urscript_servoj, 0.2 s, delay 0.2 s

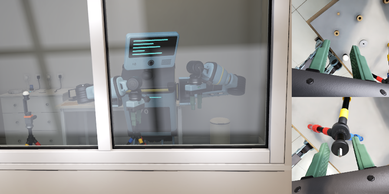R joints 130 17 -80 97 -81 102 -166, 474 -29 227, 0 0 -100, 92 -38 0, 40. L joints 137 58 -74 114 109 -112 104, 432 286 295, 1 1 -100, 68 -74 0, 36. Torso joints 327. Base. Camera 2051 221 643, -98 -12 -17, -11 99 -4
servoj([2.2712, 0.2944, -1.3905, 1.6866, -1.4097, 1.7755, -2.8978]) # right
rq_move(162) # right
servoj([2.3836, 1.0067, -1.2840, 1.9980, 1.8981, -1.9611, 1.8166]) # left
rq_move(171) # left
set_torso([0.327])
set_base([0.000, 0.000, 0.0000])

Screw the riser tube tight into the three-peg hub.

rq_move(254) # right
set_base([0.000, 0.000, -0.0001])
